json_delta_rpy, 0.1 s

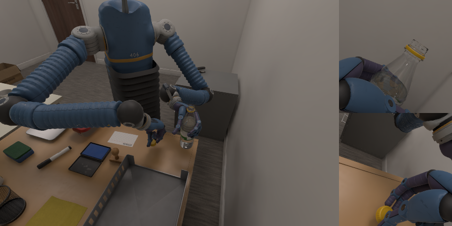R 681 -129 49, 1 -5 -100, -23 97 -6, 27, tips 14 21 145, 24 64 142, 6 63 142, -9 34 59. L 781 -31 158, 78 -58 -22, -60 -80 -3, 45, tips 14 -2 145, 22 -67 142, 6 -58 143, -11 -69 138. Camera 1141 -300 609, -68 38 -63, 47 88 2

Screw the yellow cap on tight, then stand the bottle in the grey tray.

{"right": {"position": {"x": 1.1, "y": 1.2, "z": 21.8}, "rotation": {"roll": 0.0, "pitch": 0.0, "yaw": 2.7}, "grip": 0.10}, "left": {"grip": 0.26}}
